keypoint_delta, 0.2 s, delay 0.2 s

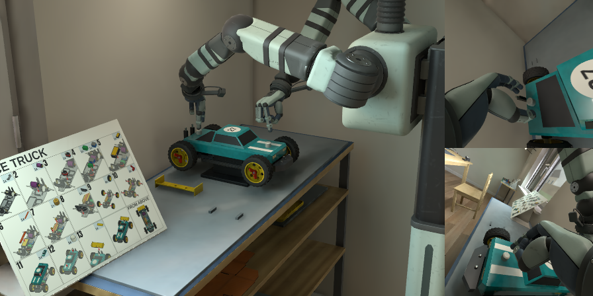R 127 600 1782, -1 92 -40, -79 -25 -56, 0, tips 18 37 67, 15 40 105, 5 37 63, -9 34 55. L -76 613 1892, -1 100 3, -4 3 -100, 48, tips 12 -9 105, 19 -70 106, 5 -70 105, -8 -34 56. Base. Camera 772, 0 35 94, 100 1 0

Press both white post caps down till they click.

R500500500t500500500i500500500m500500500r500500500 L501513506501498522496503457t502483497i500512499m500512498r500500499 B500500500
